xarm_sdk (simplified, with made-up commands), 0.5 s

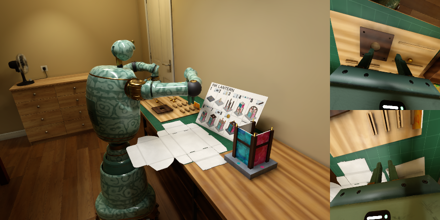R 514 -219 120, 0 -1 -100, 98 -20 0, 18. L 400 64 139, 0 0 -100, 18 98 1, 60. Base. Camera -436 -1268 660, 52 76 -39, 81 -58 -6
right.set_servo_cartesian([514.2, -219.3, 119.8, -179.9, 0.4, 78.7])
right.set_gripper_position(137)
left.set_servo_cartesian([399.8, 64.1, 138.5, 179.7, 0.2, 169.4])
left.set_gripper_position(464)
base.move(0.0, 0.0, 0.0)

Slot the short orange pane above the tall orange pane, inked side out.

right.set_servo_cartesian([513.7, -218.9, 120.2, -179.9, 0.4, 78.7])
left.set_servo_cartesian([399.4, 64.4, 138.7, 179.7, 0.3, 169.4])
base.move(14.2, 3.2, 0.1)
